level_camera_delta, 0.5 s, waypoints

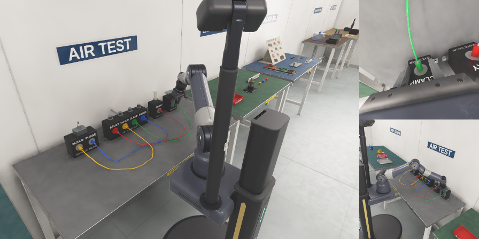R -10 736 1489, -23 95 20, -67 -1 -74, 50. Base. Camera 800, 1 50 86, 100 -3 0

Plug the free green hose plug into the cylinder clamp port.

R541421464500500500500 B500500500
